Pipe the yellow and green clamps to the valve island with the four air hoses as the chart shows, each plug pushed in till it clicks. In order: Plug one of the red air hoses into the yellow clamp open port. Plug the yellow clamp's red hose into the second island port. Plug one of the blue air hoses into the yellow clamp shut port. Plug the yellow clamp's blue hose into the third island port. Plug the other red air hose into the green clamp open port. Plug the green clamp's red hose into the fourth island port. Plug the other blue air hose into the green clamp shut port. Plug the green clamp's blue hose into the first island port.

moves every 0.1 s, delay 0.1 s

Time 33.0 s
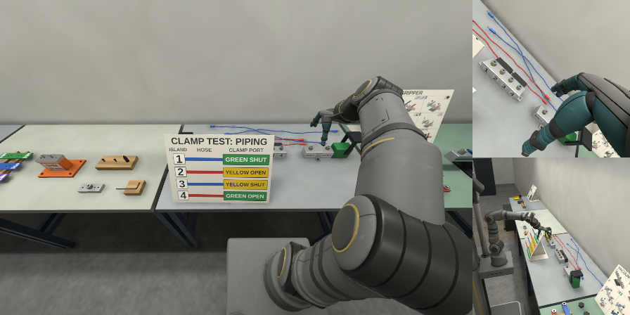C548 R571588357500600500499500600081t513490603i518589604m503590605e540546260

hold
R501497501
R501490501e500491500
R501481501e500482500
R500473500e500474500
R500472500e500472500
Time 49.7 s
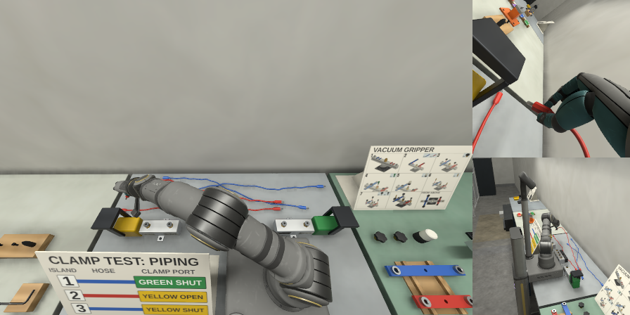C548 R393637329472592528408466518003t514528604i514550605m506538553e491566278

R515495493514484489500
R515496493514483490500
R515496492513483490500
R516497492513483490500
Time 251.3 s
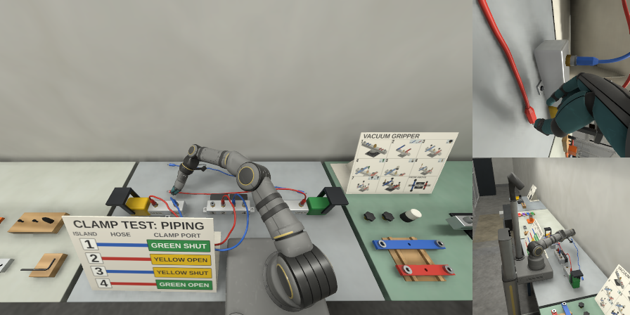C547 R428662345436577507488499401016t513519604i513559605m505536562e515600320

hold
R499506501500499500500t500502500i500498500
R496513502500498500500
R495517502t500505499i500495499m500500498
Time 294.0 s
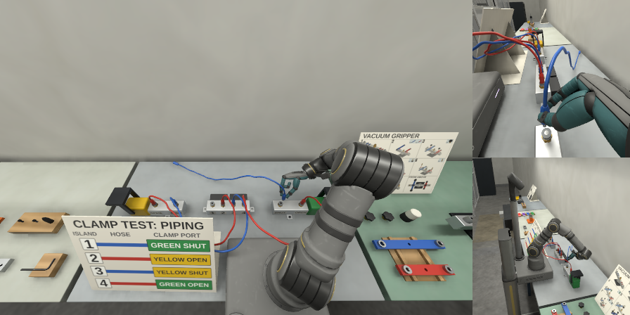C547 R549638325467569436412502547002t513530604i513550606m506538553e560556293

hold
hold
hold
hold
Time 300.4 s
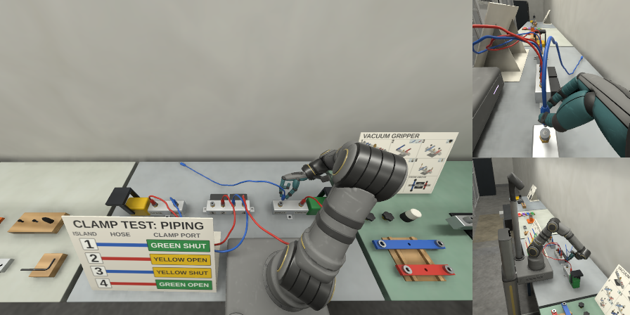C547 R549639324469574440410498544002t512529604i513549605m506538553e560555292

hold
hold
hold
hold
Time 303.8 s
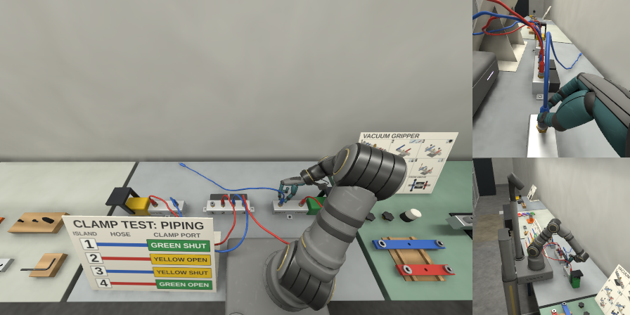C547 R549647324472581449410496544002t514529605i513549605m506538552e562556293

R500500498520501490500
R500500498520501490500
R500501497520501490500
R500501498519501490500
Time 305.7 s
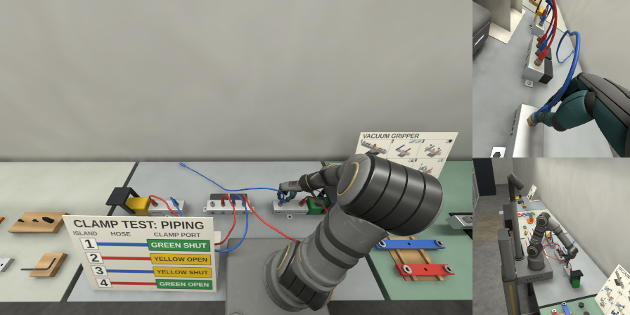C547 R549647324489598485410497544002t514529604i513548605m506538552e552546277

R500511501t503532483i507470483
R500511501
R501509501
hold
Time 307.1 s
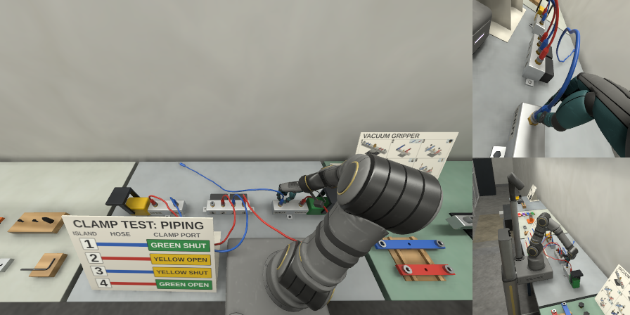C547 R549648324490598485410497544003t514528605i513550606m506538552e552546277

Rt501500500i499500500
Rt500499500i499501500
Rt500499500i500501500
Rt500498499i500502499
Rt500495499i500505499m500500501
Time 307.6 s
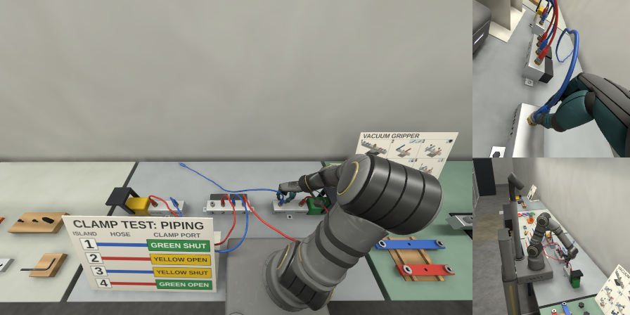C547 R549648324490598485410497544006t515526605i513551606m506538552e552546277

Rt499493500i500508500m500499505
Rm500499504
Rt499497500m500499506
Rt499499500m500499506
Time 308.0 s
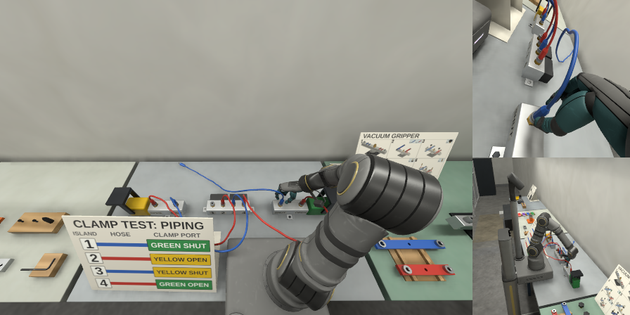C547 R549648324490598485410497544015t514520605i513558605m506537556e552546277

Rt499500500
R501499501m500500502
R502496504m500500501
R503492507
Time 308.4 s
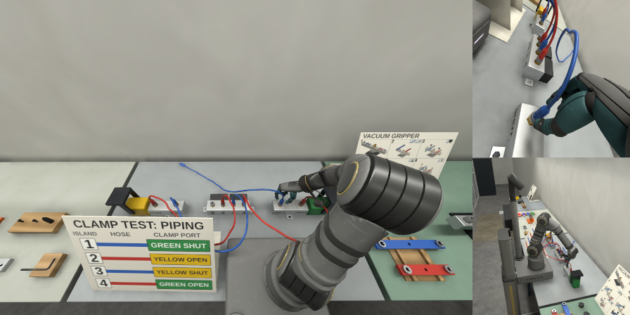C547 R549648324490598485410497544016t513519605i513559605m506536562e552546277

R505487511
R506484513
R507483514
R507484513
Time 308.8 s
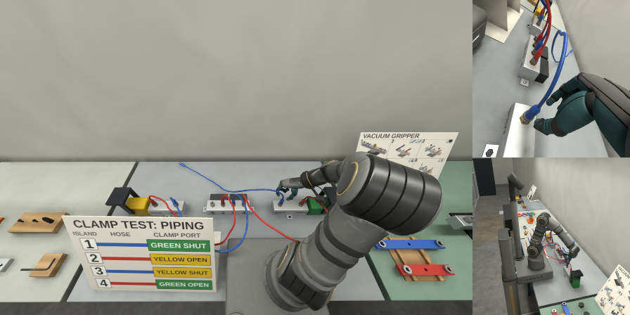C547 R550644327490598485410497544016t513519605i513559605m506536562e551546276

R505489509
hold
R501498502
hold
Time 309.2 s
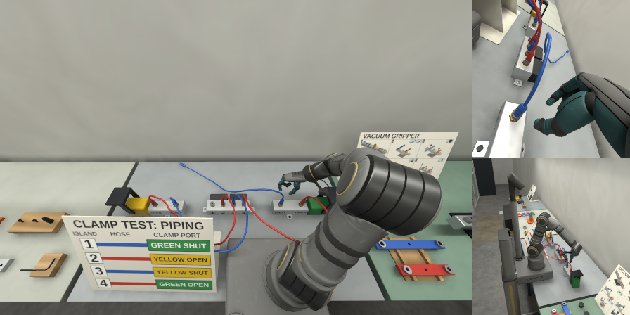C547 R552640330490598485410497544016t513519605i513559605m506536562e551546276

hold
B504500500
B512500500
B520499500
B520499500
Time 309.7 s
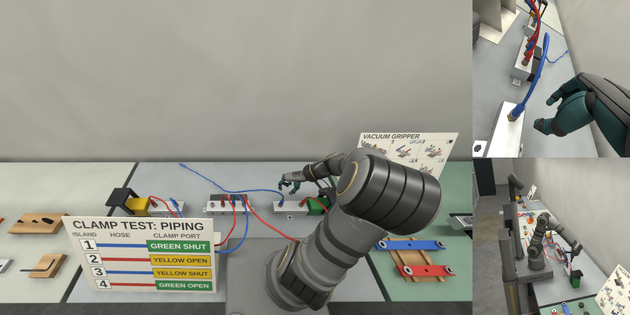C547 R552640332490598486410497544016t513519605i513559605m506536562e551546278

hold
hold
hold
hold
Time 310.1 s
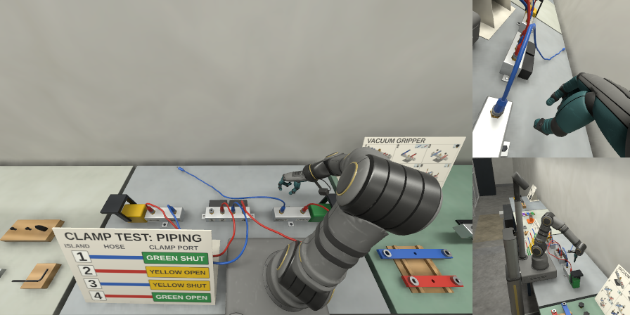C549 R550644330489598485411497545016t513519605i513559605m506536562e549550276

hold
hold
hold
R497494507501499500500
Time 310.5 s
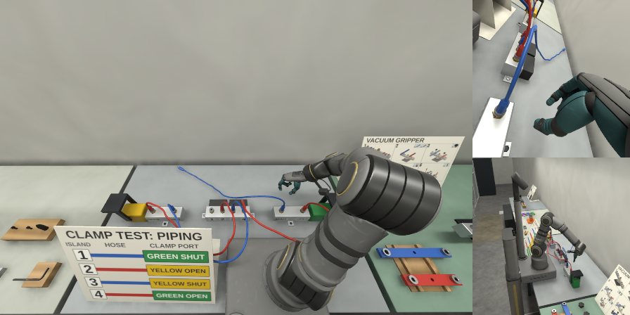C549 R551643328490598485410497543016t513519605i513559605m506536562e550549273

R491490514502497499500
R478489520505493498500
R465492523507490497500
R452499524510486496500
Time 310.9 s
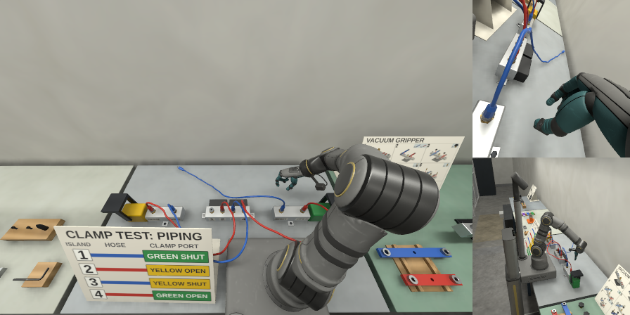C549 R547640332492599488408497539016t513519605i513559605m506536562e549548274

R443504524511484496500
R438509522512482496500
R436511521513481497500
R436512520513481498500
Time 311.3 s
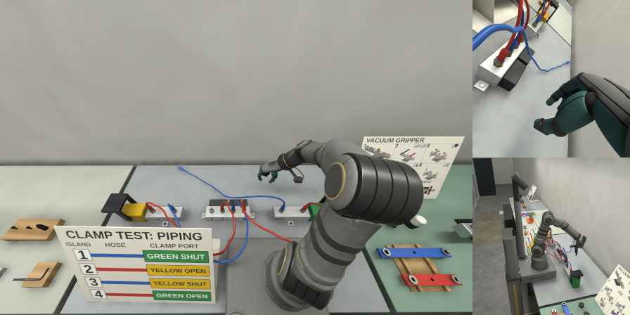C549 R528641340498600499402498521016t513519605i513559605m506536562e546549275

R435512520513480500500
R436513520513480500500
R436513519513480501500
R436513519513480502500
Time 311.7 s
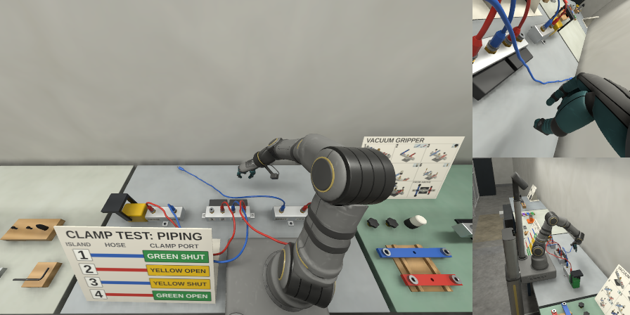C549 R507646347498599513400498498016t513519605i513559605m506536562e544551282

R436512520513480503500
R437512520513480504500
R437511520514480504500
R437511520514481505500
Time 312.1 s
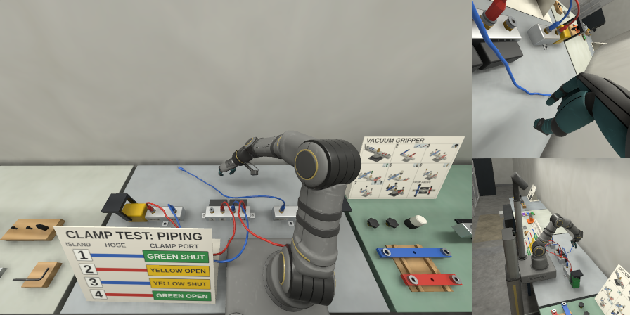C549 R486650354490596525403497475016t513519605i513559605m506536562e541556293

R437511521514481506500
R438511522514482507500
R438511522515482507500
R439511522516483508500
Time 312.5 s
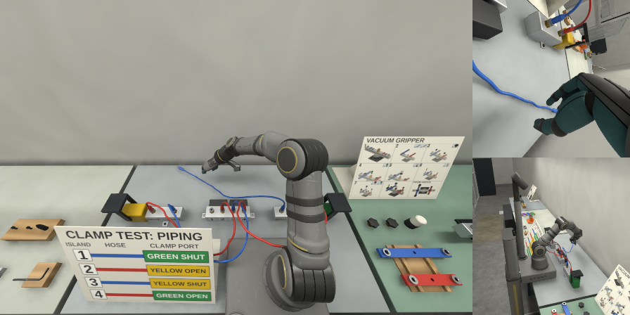C549 R464653361478591536411497454016t513519605i513559605m506536562e536566304

R438511522516483509500
R440513522516485510500
R442514522516486511500
R449516520514489511500
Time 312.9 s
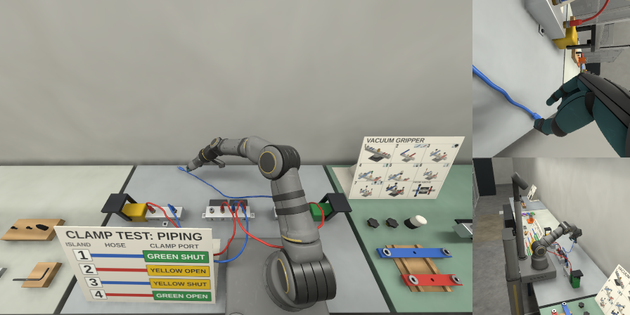C549 R443657368462580545422498438016t513519605i513559605m506536562e528579313

R457517518512492510500
R470517514509495507500
R481516510
R491511506503499502500
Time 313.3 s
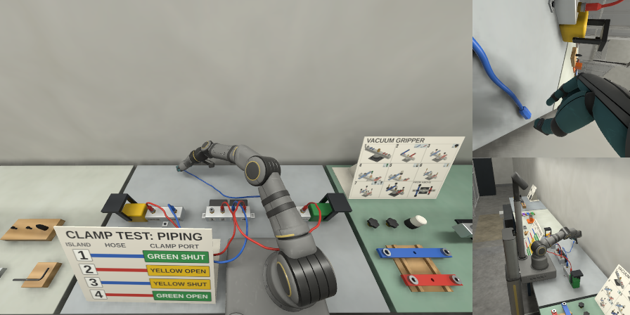C549 R429662373450570551428499430016t513519605i513559605m506536562e520595317

hold
hold
hold
hold
hold
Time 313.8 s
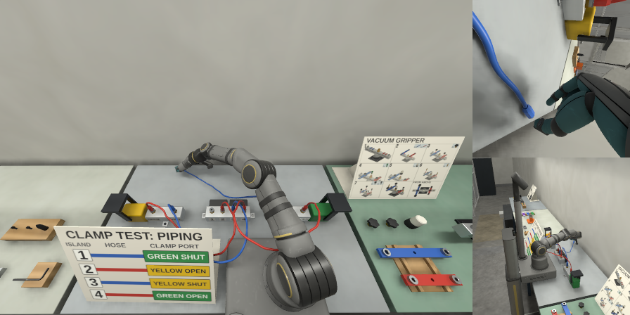C549 R427664375449569552429499430016t513519605i513559605m506536562e517600317

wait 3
R502503501501499501500t500502500i500499500
R503507502502497502500t500506499i500495499m500500499
R504510502502496502500t500503500i500498500m500501500
R503511502502496502500t500502500i500498500
R501511502501497502500t500504499i500496499m500500499
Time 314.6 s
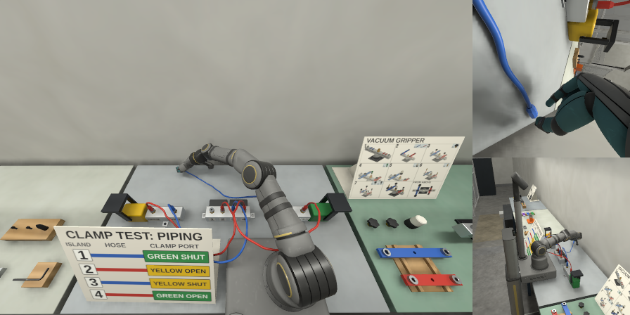C549 R427666375447567551430499428011t513523604i513556605m506536562e518602318

R499512502t500501500i500499500m500500501
R498510503t500504499i500496499m500500499
R498508502t499500500i500501500m500500501
Rt499498500
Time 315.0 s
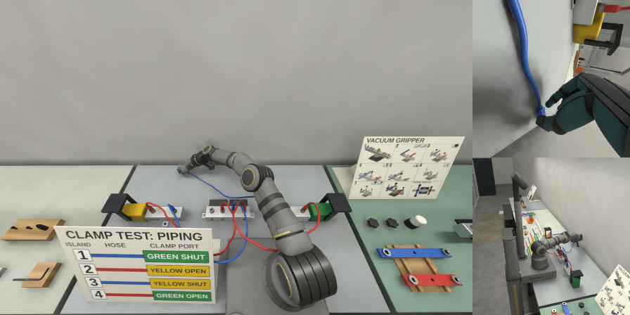C549 R427670376444566550432499426008t513525604i513555605m506537562e517607318

Ri500502501
hold
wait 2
R501499501
Rt500502501i500497500
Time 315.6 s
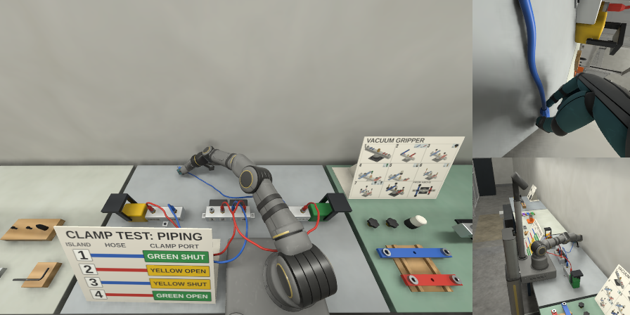C549 R427671376444566550432499426010t512523604i513556606m506537562e516609318

R501500501t500504501i500495500
Rt500505500i500494500
Rt500506500i500494500
hold
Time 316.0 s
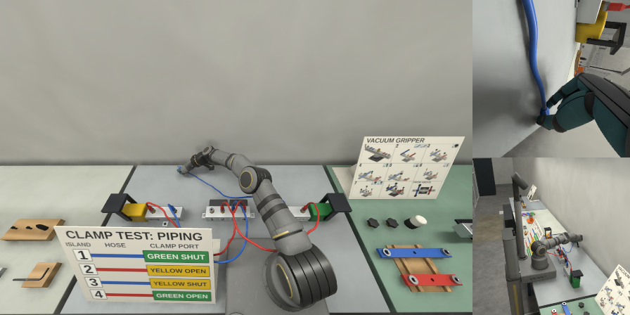C549 R427671376444566550432499426005t512526605i513551606m506537562e516609318

Rt501510497i502490496m500500499
Rt503520492i504480491m500500497
Rt503527487i505474486
Rm500500497
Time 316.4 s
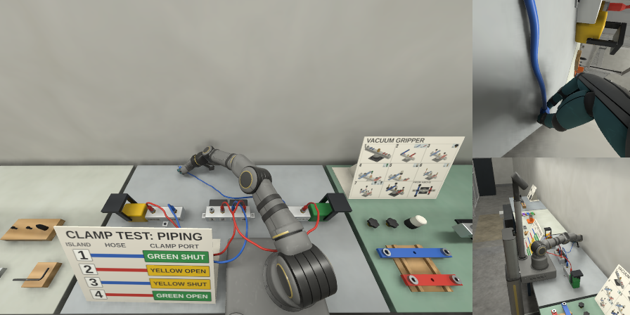C549 R427671376444566550432499426002t513528605i513549605m506537561e516609318

Rt503526488i505474487m500500497
hold
Rm500500497
hold
hold
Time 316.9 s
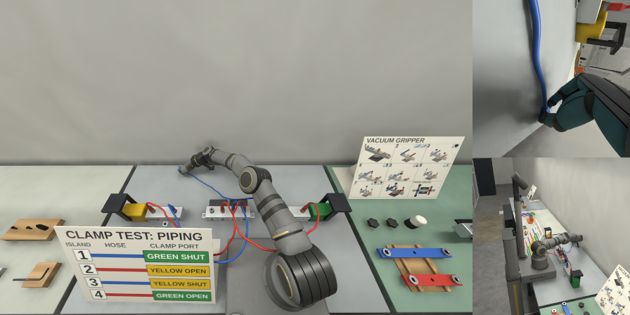C549 R427671376444566550432499426001t512529604i514549605m506537556e516609318

R501489499m500500498
R501478497501500500500
R501462495501501501500e509464499
R501452493501502501500m500501498
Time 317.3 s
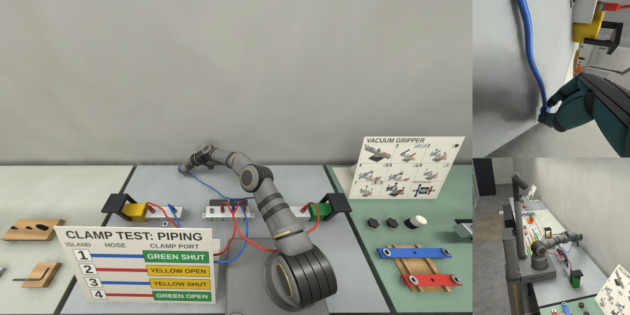C549 R427668376444566551432499427001t512529604i514549605m506537554e517607318

R502442490
R503436488500502500500
R503432485499503499500
R503431483499503499500
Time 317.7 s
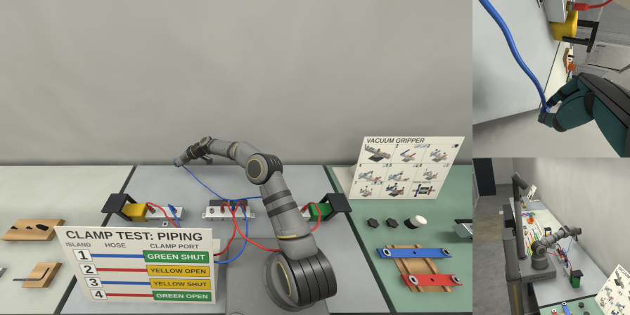C549 R427649373445565553430499428002t512529604i514549605m506538553e520592316

R503431481498503498500
R505431480497504497500
R506432479496504496500
R507432477495505496500
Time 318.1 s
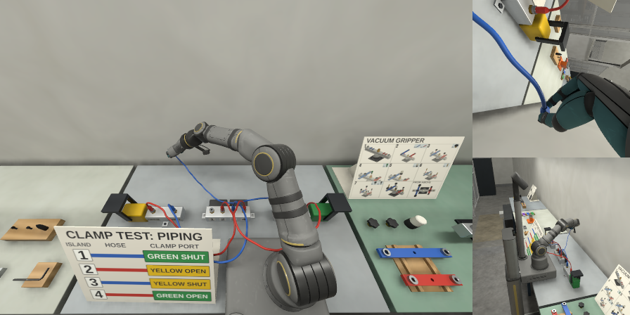C549 R428626367449567554427500431002t512529604i514549605m506538553e523575309

R508433476495505495500
R508434475494506495500
R509435474493506494500
R511435473492507493500t505525489
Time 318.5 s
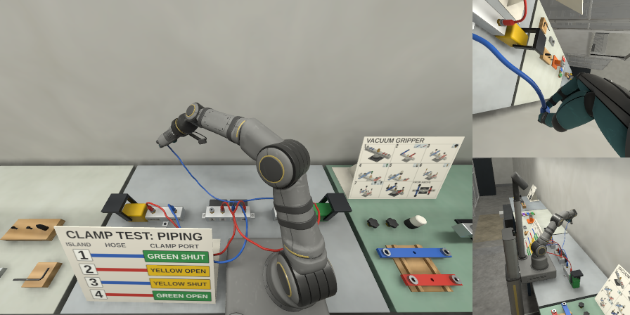C549 R430605359456573552423500436002t512529604i514549605m506538553e524563298

R513436471491508492500
R515438469489509491500
R517440467487510490500
R519443466485511489500
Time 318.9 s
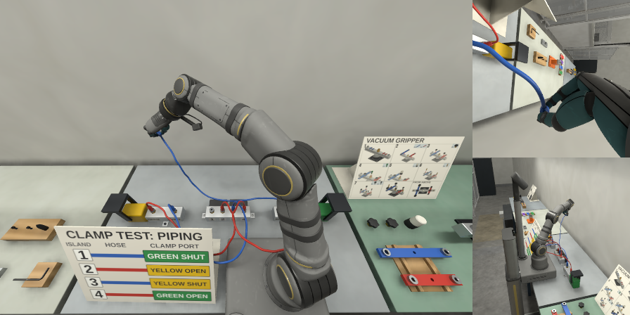C549 R435584349468582548418501443002t514529604i514549605m506538553e524556289

R520448465483511489500
R522455466482512489500
R523464468481512489500
R523472470481512489500
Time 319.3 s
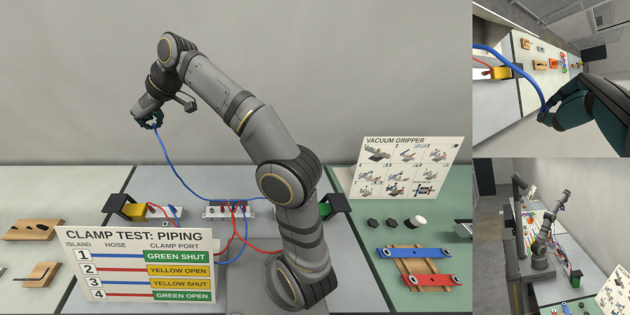C549 R441568337484592535411502454002t514529604i514549605m506538553e522554285

R523482473480511490500
R523490475479511491500
R524498478479510491500
R525505479479510492500
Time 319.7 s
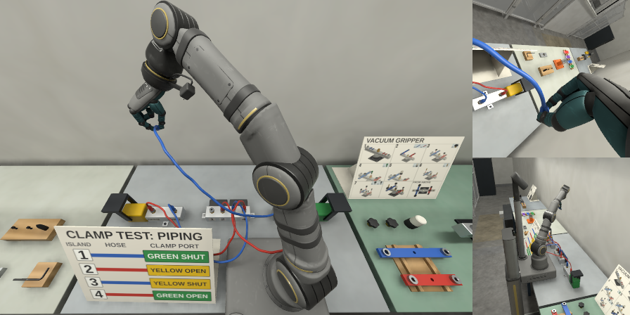C549 R449562327498599514406503466002t514529604i514549605m506538553e521555284

R525513481478510492500
R525520483478509493500t502526488
R525528485477509493500
R525536487477508494500
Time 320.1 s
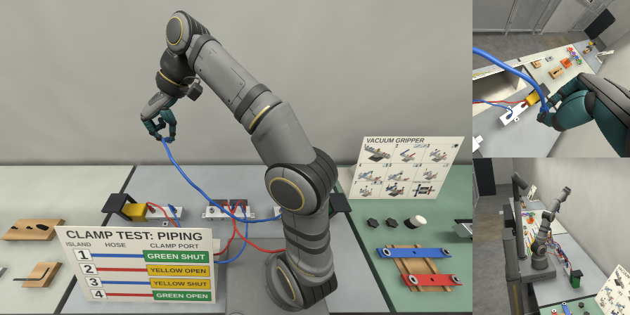C549 R457566320507599490403504476002t514529604i514549605m506538553e525552281

R525545489477508495500
R525553491478507495500
R523560493479506496500
R521565495480505496500
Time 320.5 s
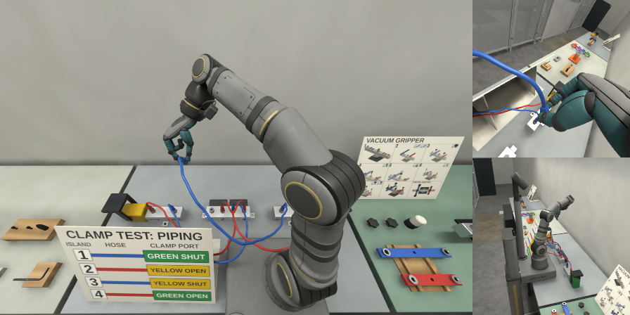C549 R465581315511593464402505483002t514529604i514549605m506538553e531549277

R518568498481504497500
R516569499483503497500
R513570501486502497500
R511570502488501498500e493513527
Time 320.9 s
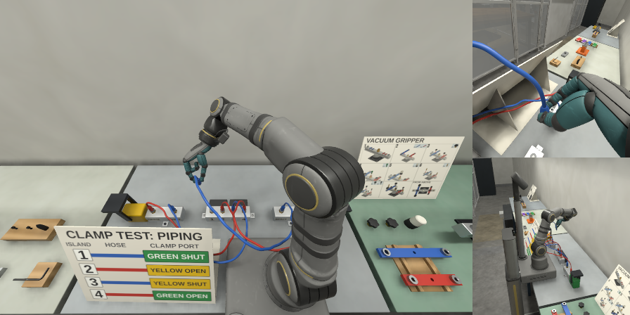C549 R471604313512582444401505487002t514529604i514549605m506538553e532550279

R509570502489501498500
R507568503491500499500
R505562503493500499500
R503554503495499499500
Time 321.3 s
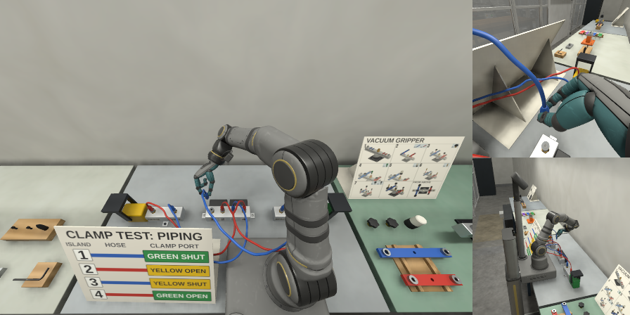C549 R474626314513574434401505487002t514529604i514549605m506538553e530555289

R502542502
R501530502
R501518501500500500500
hold
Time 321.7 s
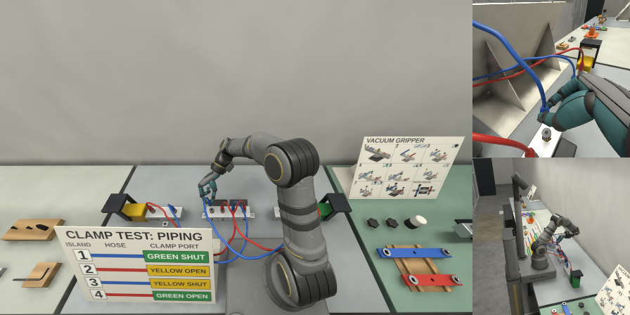C549 R474640314514572432401506486002t514529604i514549605m506538553e528561298

hold
hold
hold
hold
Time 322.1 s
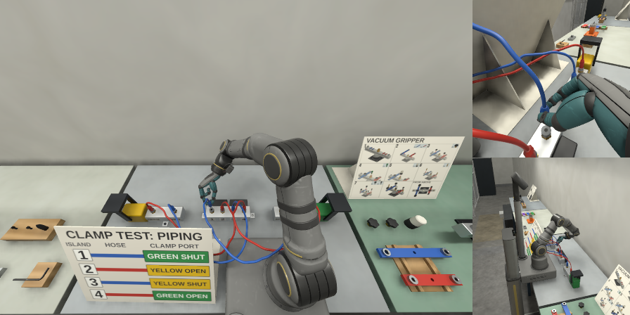C549 R474642314514572432401506486002t514529604i514549605m506538553e527562299

hold
hold
hold
Rt502525489i505473486
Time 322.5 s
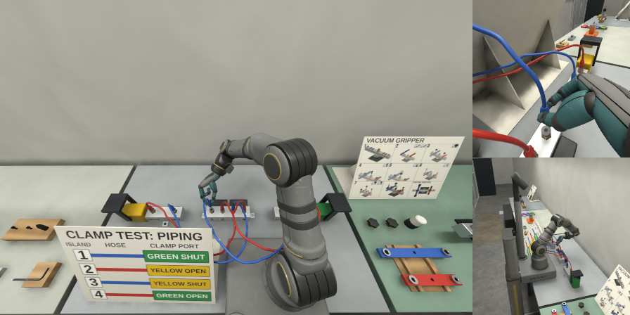C549 R474641314514572432401506486002t514529604i514549605m506538553e527562299

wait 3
R501506500500500499500
R502512501
R502515501
R501513501
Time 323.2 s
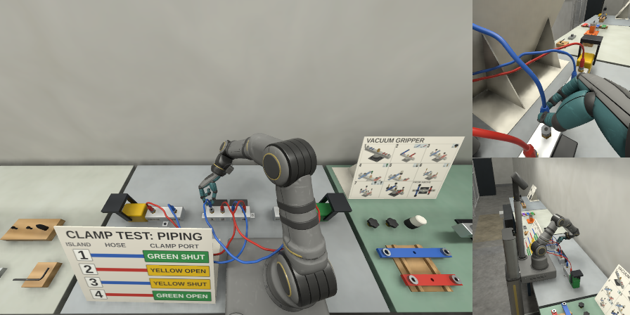C549 R474643314514572432401507486002t513529604i513549605m506538553e527563299

R501509500
R501506500
R501505500
R501504500
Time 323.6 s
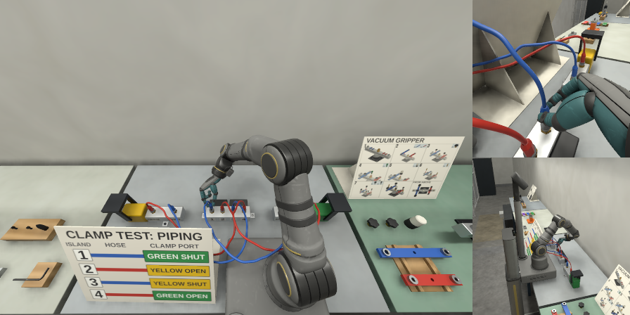C549 R474647314515572432401507486002t513529604i513549605m506538553e527564301

R501504500
R501503500
hold
hold
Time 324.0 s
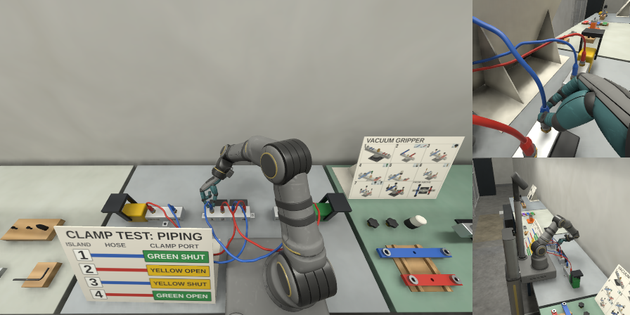C549 R474648314515572432401507486002t513529604i513549605m506538553e526565302

hold
hold
R501502501t501526488i505473485
R501504501501500500500
R501503500505500500500
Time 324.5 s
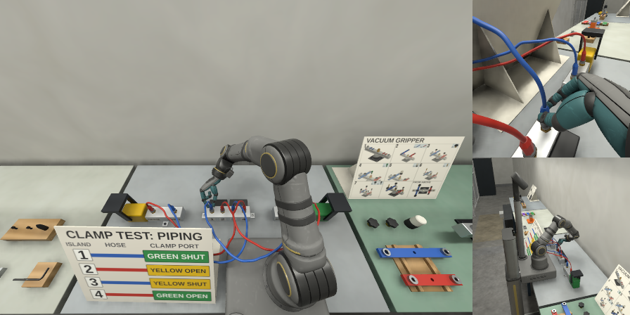C549 R474648314514572432401507486002t513529604i514549605m506538553e526565302

R501502499511499501500
R501501498517499502500
R502500498521499503500
R502499498522499503500
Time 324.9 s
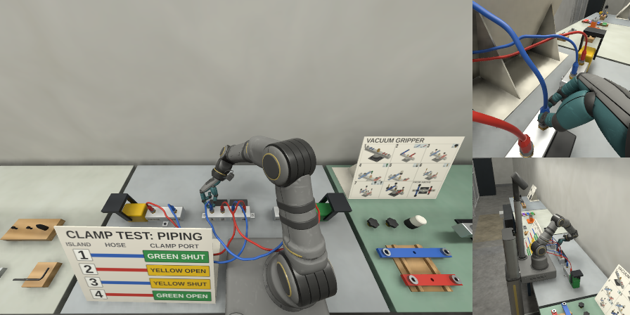C549 R474649314514580441401507486002t513529604i514549605m506538553e527563299

R502499497523498503500
R501500498523498503500
R501500498523498503500
R501500498522499503500
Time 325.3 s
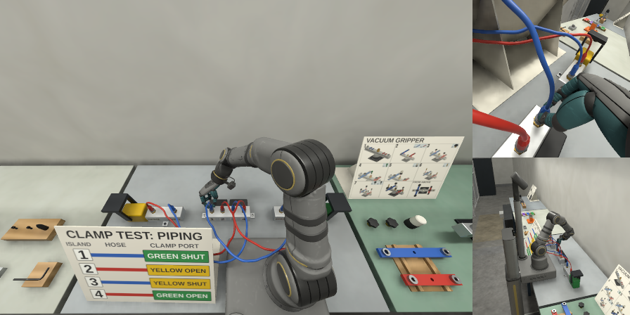C549 R474649314512593464401507486002t512529604i514549605m506538553e529555290

R502500499519499502500t504526488
R502500499513499501500
hold
hold
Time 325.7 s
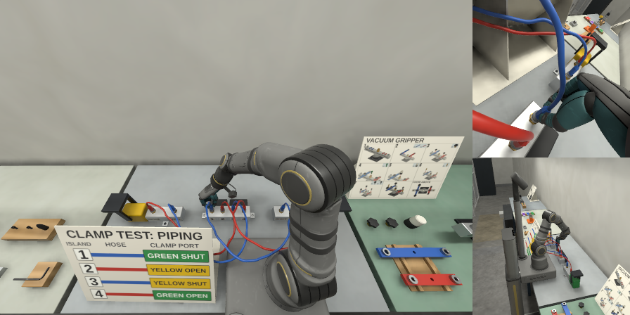C549 R474649314510598483401507486002t511529604i514549605m506538553e531551282

Rt505527488
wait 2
R501501502t506530485i505470483
R500501502t506531484i505470482
R500502502t507531484
R500504502
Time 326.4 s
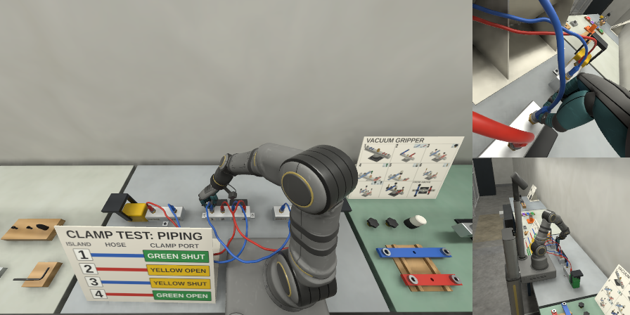C549 R474649314510598484401508486002t511529604i514548605m506538553e531551281

R501506502
R501507502
R501509502
R501510502
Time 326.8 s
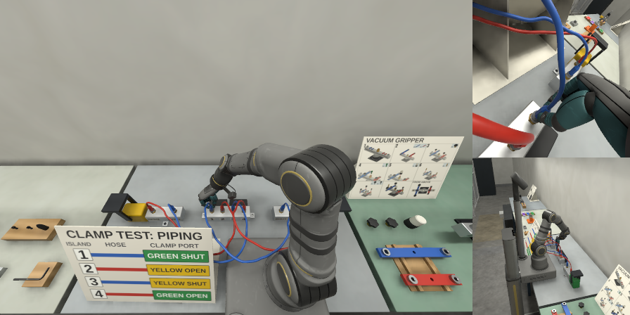C549 R474650314510598484401507486002t514529604i514548605m506538553e530551282

R501511501
R502511501500500500500t502532483
R502508501
hold
